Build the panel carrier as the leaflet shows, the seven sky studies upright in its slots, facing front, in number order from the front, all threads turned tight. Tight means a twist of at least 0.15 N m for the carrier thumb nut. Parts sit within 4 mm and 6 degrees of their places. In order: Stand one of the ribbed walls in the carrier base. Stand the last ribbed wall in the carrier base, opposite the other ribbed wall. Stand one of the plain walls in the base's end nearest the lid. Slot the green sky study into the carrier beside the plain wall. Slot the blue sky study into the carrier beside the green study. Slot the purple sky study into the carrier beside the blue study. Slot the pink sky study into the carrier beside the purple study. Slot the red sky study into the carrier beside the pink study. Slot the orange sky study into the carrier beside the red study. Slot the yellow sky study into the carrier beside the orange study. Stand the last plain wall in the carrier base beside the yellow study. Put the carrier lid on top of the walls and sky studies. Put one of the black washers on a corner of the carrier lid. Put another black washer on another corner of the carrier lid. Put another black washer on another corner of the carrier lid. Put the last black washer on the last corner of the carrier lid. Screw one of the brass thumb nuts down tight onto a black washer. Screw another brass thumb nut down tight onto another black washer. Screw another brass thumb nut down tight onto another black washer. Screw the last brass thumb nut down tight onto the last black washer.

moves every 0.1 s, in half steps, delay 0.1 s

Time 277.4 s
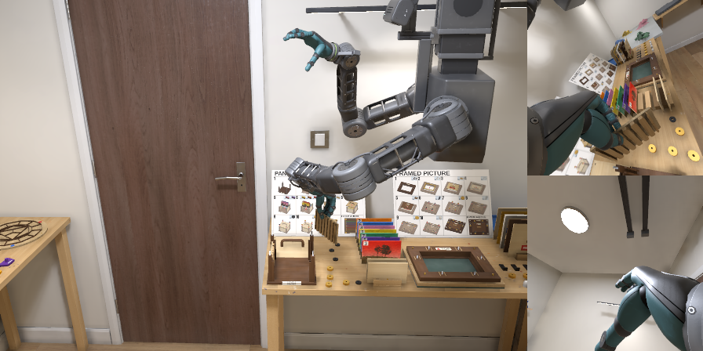C521 R529542642430533437453412506096t515488623i521606624m504606625r487607622e590624721 L552692642502600504409503460008t515464625i521441626m504442626r487442622e561622555

L472500498500538502500
L472500498500538502500
L470498500500536500500e487486547
L472500500500538500500
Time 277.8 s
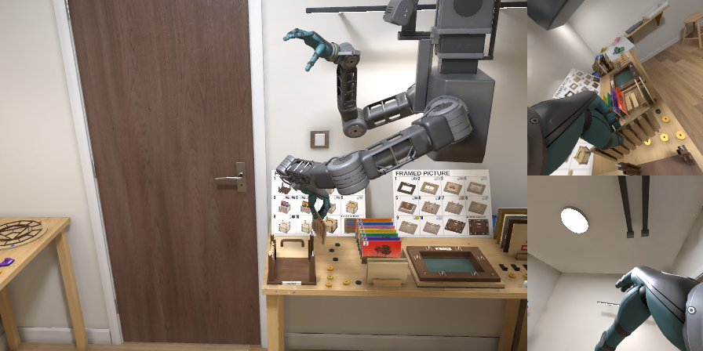C521 R529542642430533437453412506096t515488623i521606624m504606625r487607622e590624721 L545692641503600505401503490008t515464625i521441626m504442626r487442622e557620567

L474504500502536502500
L480522499500526502500
L488536499500516500500
L496532500500508500500
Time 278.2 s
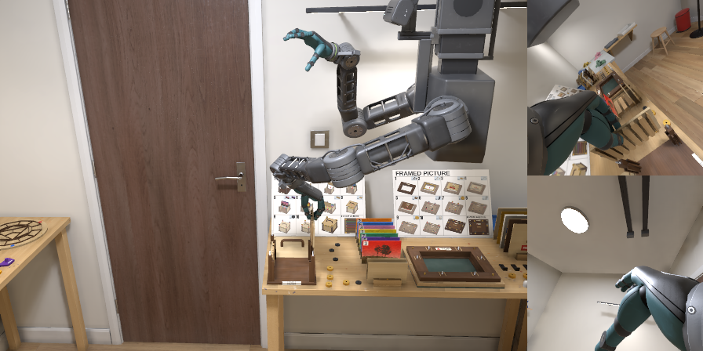C521 R529542642430533437453412506096t515488623i521606624m504606625r487607622e590624721 L540695641504600505401503512008t515464625i521441626m504442626r487442622e557621575

L500516500
L498504500
L500502500
hold
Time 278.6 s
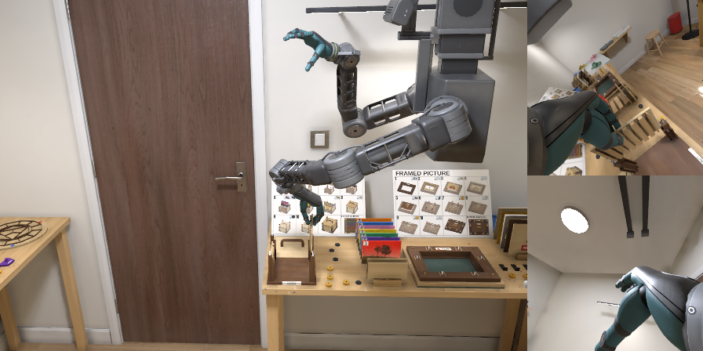C521 R529542642430533437453412506096t515488623i521606624m504606625r487607622e590624721 L540698641504600505401503515008t515464625i521441626m504442626r487442622e557622576

L500500500
hold
hold
L502500498498496500500
L502502496498492498500
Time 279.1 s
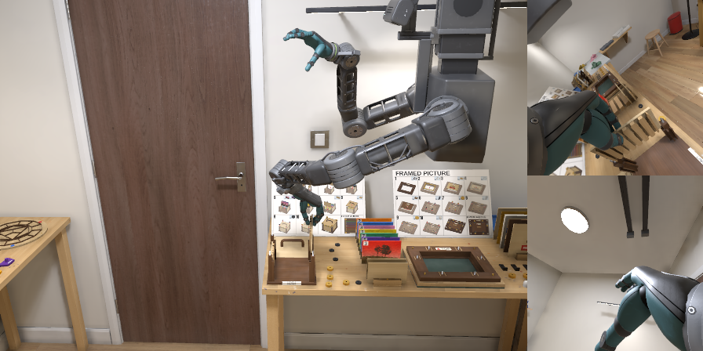C521 R529542642430533437453412506096t515488623i521606624m504606625r487607622e590624721 L540698641504600505401503514008t515464625i521441626m504442626r487442622e557622576

L502508494
L500510496
L502510496
L500506498498500500500
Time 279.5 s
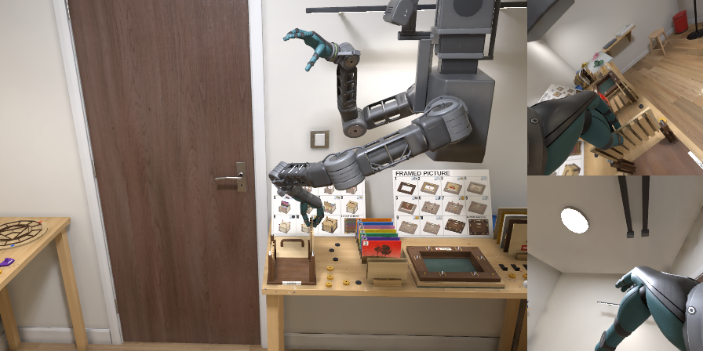C521 R529542642430533437453412506096t515488623i521606624m504606625r487607622e590624721 L540700640504600504401504511008t515464625i521441626m504442626r487442622e558623575

L500506500494500500500
L500510506492500500500
L501518510492500500500
L500524508494500500500
